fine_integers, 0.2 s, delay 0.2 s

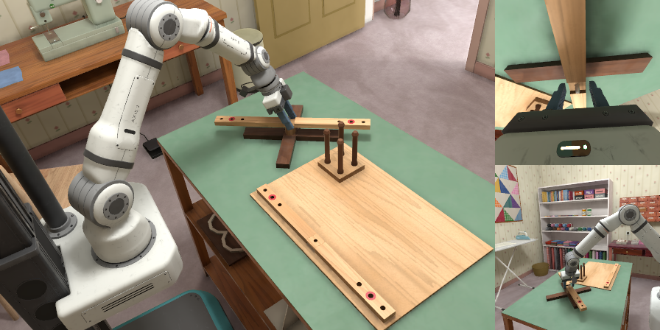R 644 154 63, 30 -25 -92, 65 76 0, 45. Base. Camera 115 -828 873, 26 71 -65, 88 -45 -14
64449,15361,6330,9469,25889,-1931,4544,0,0,0

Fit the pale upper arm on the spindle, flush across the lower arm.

64348,15176,7698,9484,25896,-1903,4551,13,0,0
